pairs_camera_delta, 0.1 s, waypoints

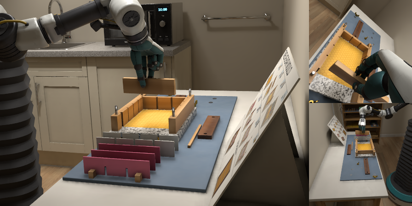R -27 -61 1129, 8 97 24, 36 -25 90, 7, tips 15 34 125, 24 56 125, 6 55 125, -10 43 56, -22 42 51. Base. Camera 387, -4 -97 -24

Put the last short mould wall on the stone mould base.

position x=+1 y=+49 z=+30 rotation rx=-0.3 ry=-8.4 rz=-2.0 grip=-7 thumb thumb_x=+1 thumb_y=+14 thumb_z=-4 index index_x=-1 index_y=-6 index_z=-3 middle middle_x=-1 middle_y=-9 middle_z=-5 ring ring_x=+0 ring_y=+0 ring_z=+0 little little_x=+0 little_y=+0 little_z=+0 | base forward=+0 left=+0 turn_left=+0.0
